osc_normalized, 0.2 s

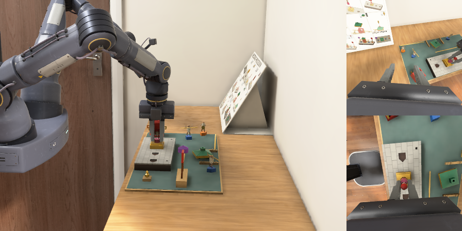R 490 18 68, 0 10 -99, 100 0 0, 18. L 482 298 183, 66 -24 -71, -34 -94 0, 52. Base. Camera 627 -1510 550, -5 96 -26, 100 6 1

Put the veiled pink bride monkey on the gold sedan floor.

[-0.003, 0.004, -0.016, 0.000, 0.000, 0.000, 0.72, 0.000, 0.000, 0.000, 0.000, 0.000, 0.000, 0.06, 0.000, 0.000, 0.000]
